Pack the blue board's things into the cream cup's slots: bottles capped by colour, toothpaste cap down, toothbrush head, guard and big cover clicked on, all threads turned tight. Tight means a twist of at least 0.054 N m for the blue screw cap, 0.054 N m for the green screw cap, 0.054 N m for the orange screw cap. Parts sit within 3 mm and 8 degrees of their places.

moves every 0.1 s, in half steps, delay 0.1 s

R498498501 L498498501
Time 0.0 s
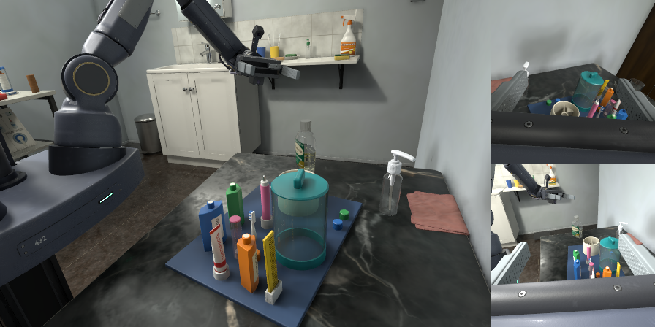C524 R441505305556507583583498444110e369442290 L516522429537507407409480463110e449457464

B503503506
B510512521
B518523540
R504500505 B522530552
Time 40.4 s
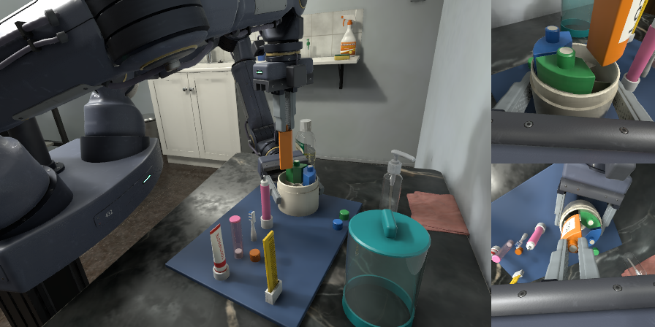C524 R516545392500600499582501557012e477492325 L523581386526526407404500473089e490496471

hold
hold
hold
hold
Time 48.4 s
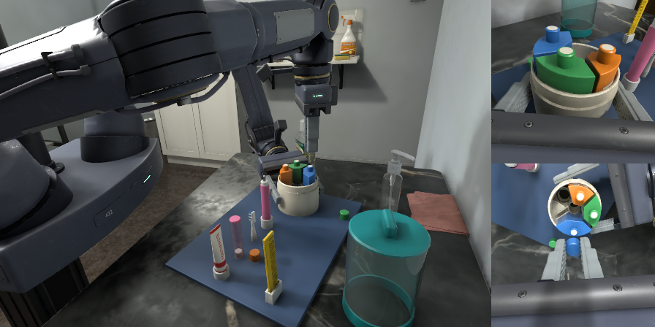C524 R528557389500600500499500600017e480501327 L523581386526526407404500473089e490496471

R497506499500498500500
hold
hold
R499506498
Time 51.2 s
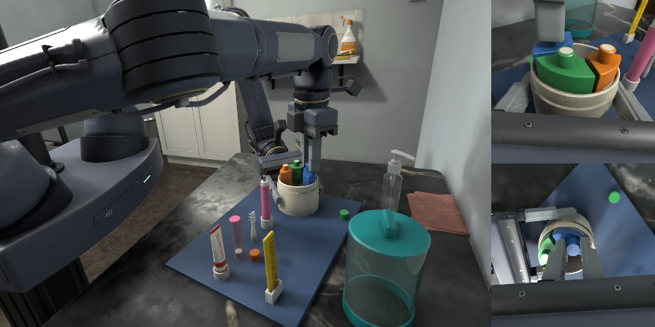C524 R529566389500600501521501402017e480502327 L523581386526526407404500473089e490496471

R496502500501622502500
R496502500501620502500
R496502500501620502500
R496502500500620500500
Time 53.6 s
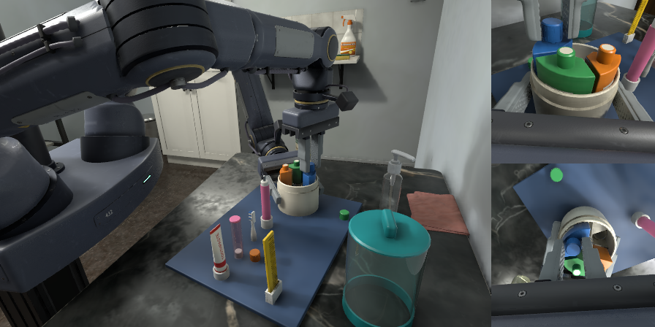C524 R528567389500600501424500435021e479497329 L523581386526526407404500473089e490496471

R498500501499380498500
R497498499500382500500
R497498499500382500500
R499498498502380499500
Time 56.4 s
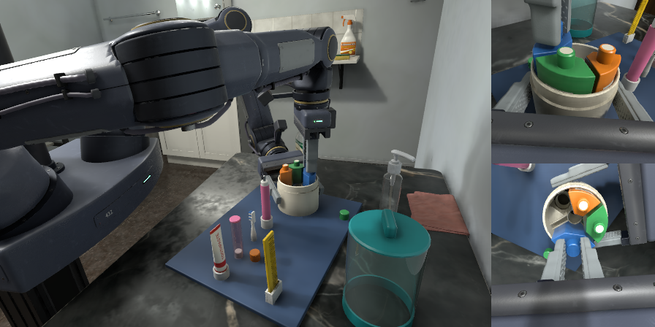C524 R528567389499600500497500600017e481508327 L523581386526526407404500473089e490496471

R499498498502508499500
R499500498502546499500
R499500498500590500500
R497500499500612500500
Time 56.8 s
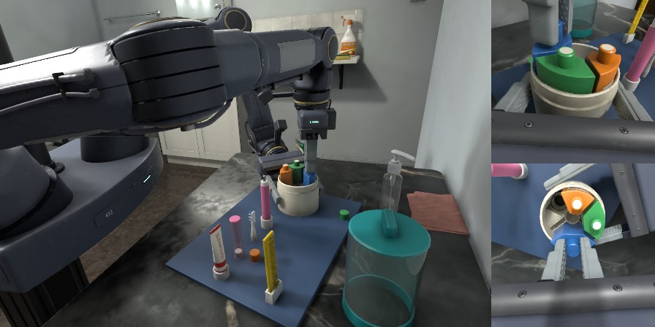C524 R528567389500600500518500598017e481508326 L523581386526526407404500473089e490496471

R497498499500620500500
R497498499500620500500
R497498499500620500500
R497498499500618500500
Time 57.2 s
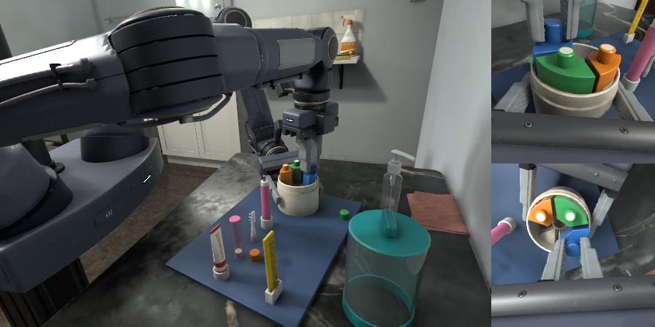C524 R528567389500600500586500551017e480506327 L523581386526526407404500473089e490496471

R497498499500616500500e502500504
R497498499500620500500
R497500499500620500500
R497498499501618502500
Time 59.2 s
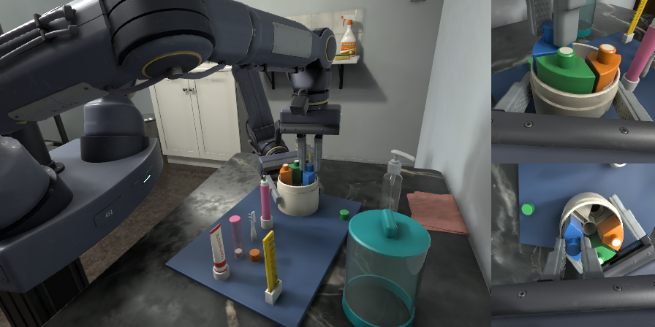C524 R528567389500600500406500533017e478495329 L523581386525526407403500474089e490496471

R497498499
R497498499501500502513
hold
hold
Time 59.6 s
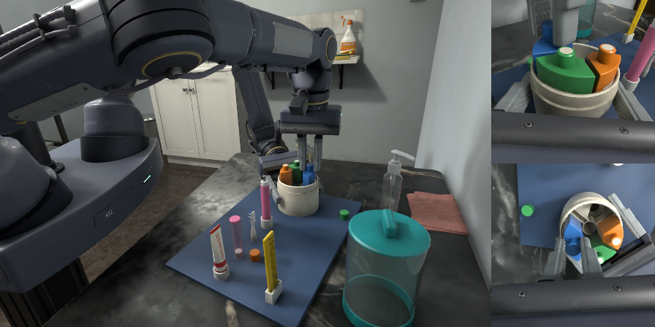C524 R528567389500600500406500534017e478495329 L523581386525526407404500474089e490496471

hold
hold
hold
R499494498
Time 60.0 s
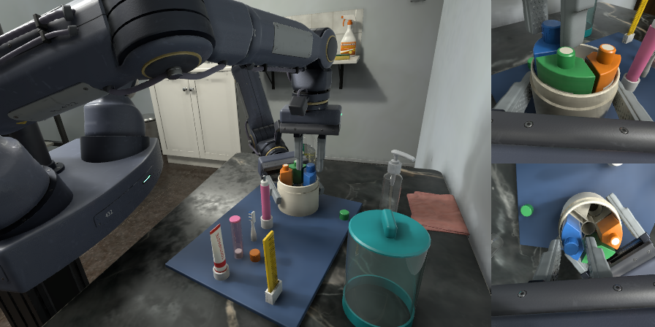C524 R528567389500600501406500534030e478495329 L523581386526526407404500473089e490496471

R498462496
R494430492499492498500
R475426472499466498500
R453446446500440500500
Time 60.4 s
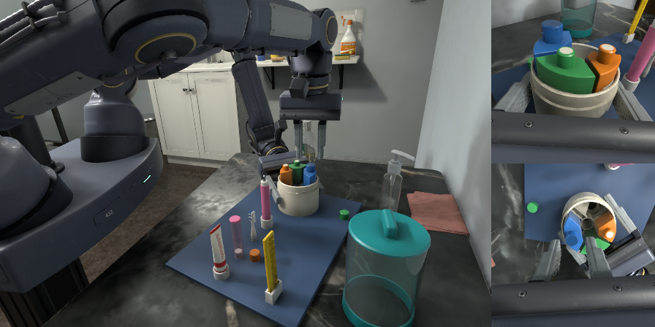C524 R528558388501600500405500530030e477491329 L523581386526526407404500473089e490496471

R438482422501418502500
R429514413499406503500
R426534410498400501500e465510395
R427534412500402500500e460516398
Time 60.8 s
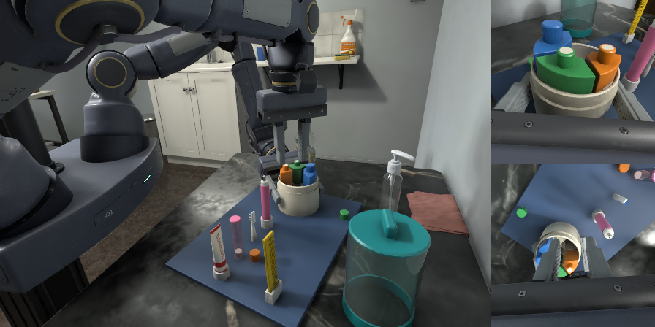C524 R515556372500600500404500471030e471486312 L523581386526526407404500473089e490496471

R429536413501404502500e458520407
R432542418501408502500e454520415
R443560433500424500500e464530433
R460572452500446500500e480538454
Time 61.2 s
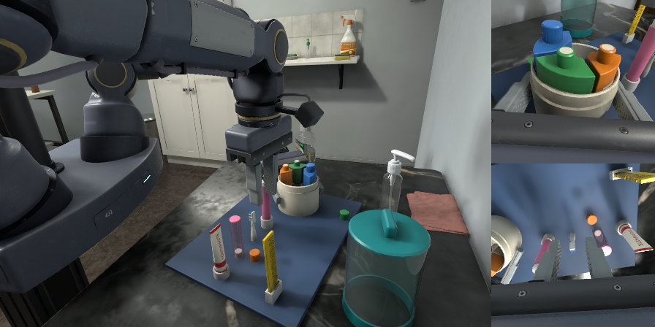C524 R501565355500600500443500418030e462489291 L523581386526526407404500473089e490496471

R477578473498470501500e499544477
R488574488498486501500
R494548496
hold
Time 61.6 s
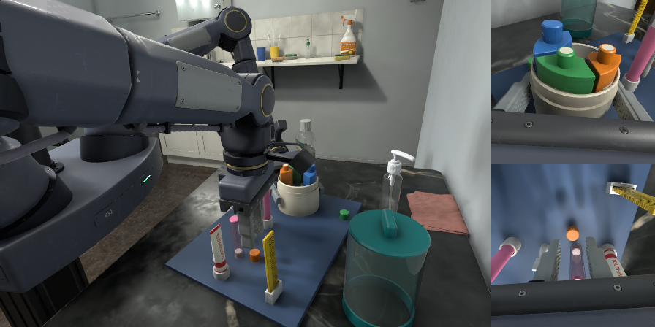C524 R497580350499600499461499408030e460497285 L523581386526526407404500473089e490496471

hold
hold
hold
hold
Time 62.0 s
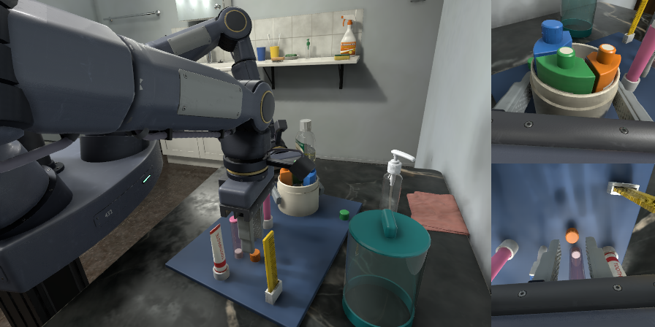C524 R497581350499600499460499408030e461498285 L523581386526526407404500473089e490496471

R501500502
hold
hold
hold
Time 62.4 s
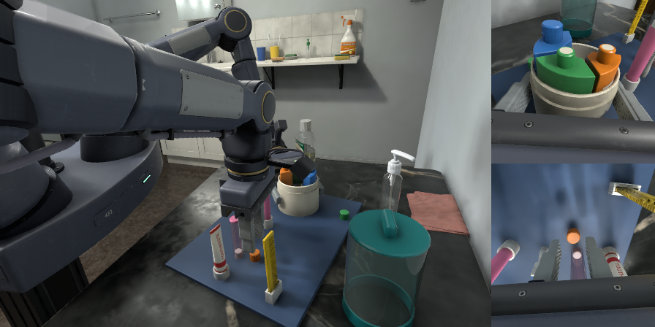C524 R497581350499600499460499408030e461498285 L523581386526526407404500473089e490496471

R499512498502498499500
R499526498
R499532498
R500530500
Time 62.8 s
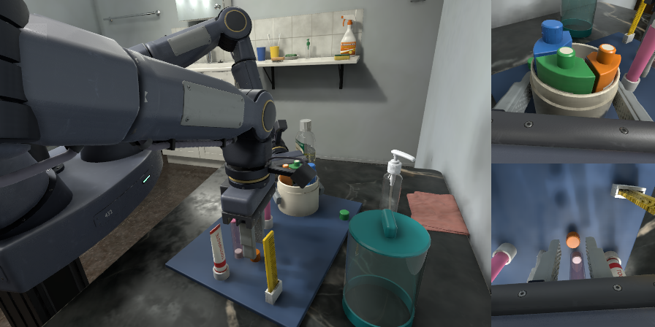C524 R497585350499600500461500408030e461500285 L523581386526526407404500473089e490496471

R500518500
R497506499
hold
hold
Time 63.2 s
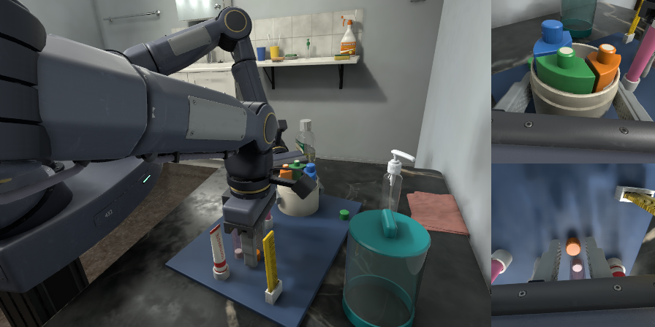C524 R497588350499600500461500408030e462502285 L523581386526526407404500473089e490496471

R498498501502500499479
hold
hold
hold
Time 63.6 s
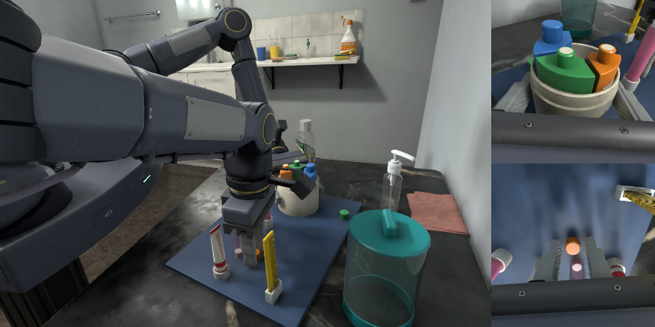C524 R497588350500600501461501408022e462502285 L523581386526526407404500473089e490496471

hold
hold
R500494500
R500460500
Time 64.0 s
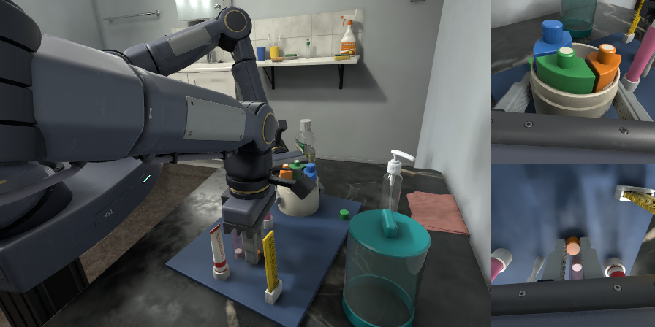C524 R497588350500600501461501408017e462502285 L523581386526526407404500473089e490496471

R497422499e486462497
R498394501499496498500e480446498
R499388503498490501500e481446502
R503388512498470501500e486450508
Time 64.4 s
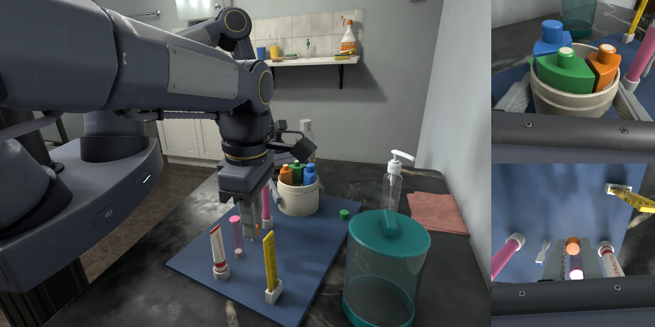C524 R497572350501600500463501407017e459495284 L523581386526526407404500473089e490496471

R507396521500448500500e496464517
R511424530500422500500e512486523
R514454537500404500500e527508527
R518478540500396500500e535522531
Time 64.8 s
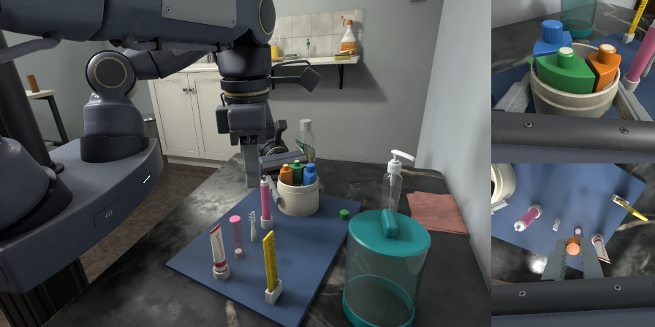C524 R499553355500600500505500400017e458487287 L523581386526526407404500473089e490496471

R518492540500394500500e536528532
R516498541499394498500e534528533
R516498541499392498500e533526536
R518496540499394498500e531524537
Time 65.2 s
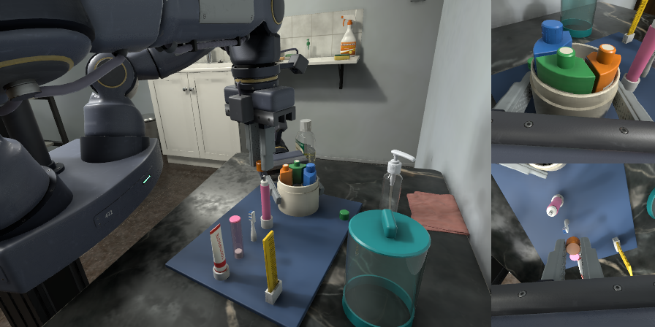C524 R503551363500600500573500431017e465492294 L523581386526526407404500473089e490496471

R518498540500392500500e529524537
R516498541500392500500e527522538
R518498540499394498500e526520539
R518496540499392498500e524518540
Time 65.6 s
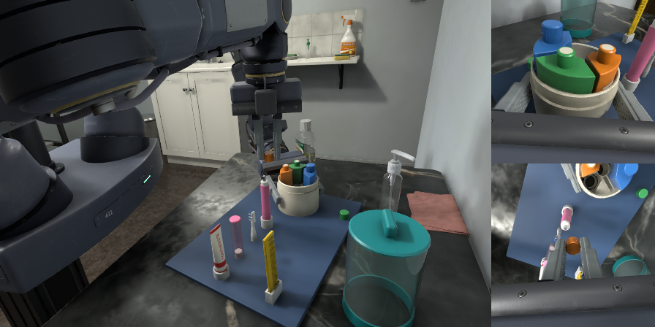C524 R507551372500600500600500501017e471496301 L523581386526526407404500473089e490496471

R516496541499392498500e522518541
R516496541500392500500
R518498540500392500500
R518498540499394498500
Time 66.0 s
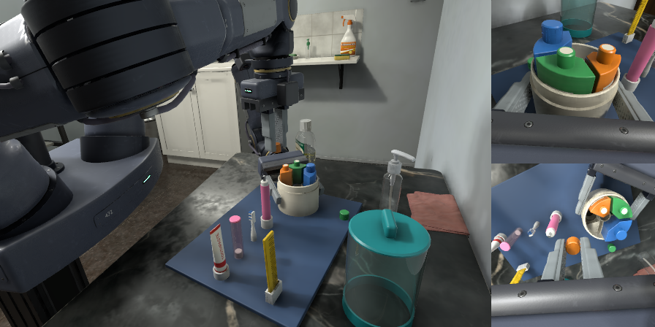C524 R511550381501600500571500571017e475500310 L523581386526526407404500473089e490496471

R516496541499392498500e515512544
R515498539499394498500e515514544
R514504537500400500500e514518542
R510532528500426500500
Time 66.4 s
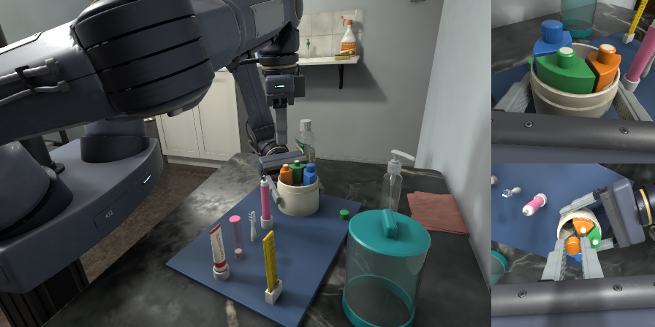C524 R514550389501600500503500600017e478502319 L523581386526526407404500473089e490496471

R506556515499456498500
R502544504499482498500
R498516501
R497500499
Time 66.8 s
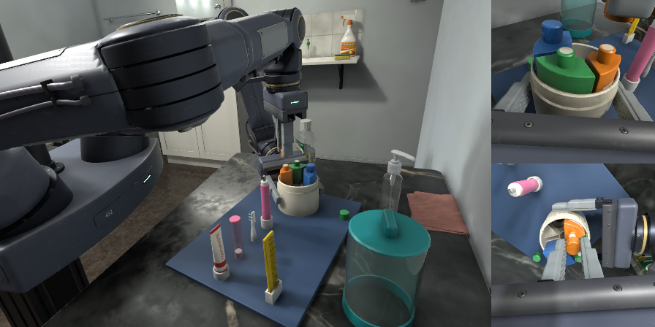C524 R516559392501600500474500597017e480507323 L523581386526526407404500473089e490496471

hold
hold
hold
hold
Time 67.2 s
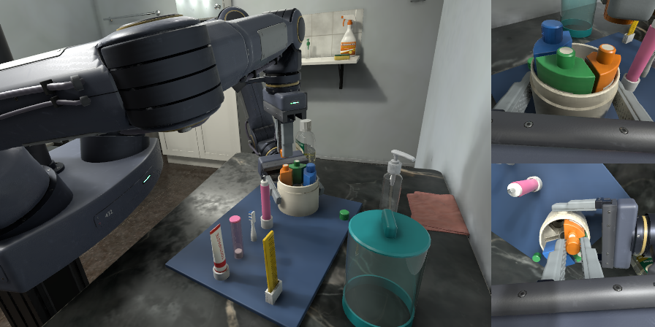C524 R516559392501600500474500597017e480507323 L523581386526526407404500473089e490496471

R497498497
hold
hold
hold
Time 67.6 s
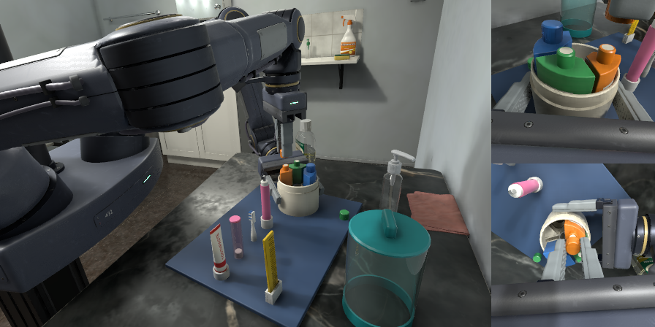C524 R516559392501600500474500597017e480507322 L523581386526526407404500473089e490496471

R499508498501500502500
R502518499
R502524499499500503500
R499524498
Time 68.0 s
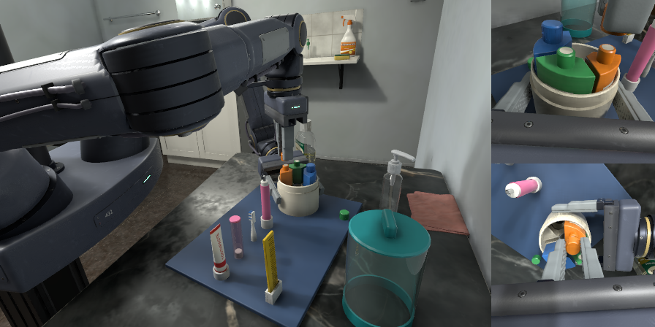C524 R516561392500600500474500597017e480508322 L523581386526526407404500473089e490496471

R497522499
R497520499
hold
hold
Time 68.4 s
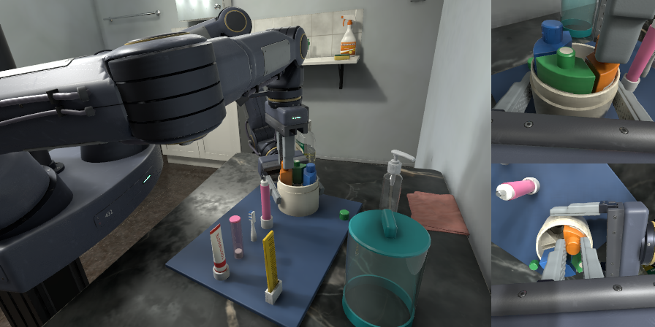C524 R516565392500600500474500597017e480510323 L523581386526526407404500473089e490496471

R499502498500546500500
R499502498500594500500e499504498
R499502498500618500500
R498502496500620500500
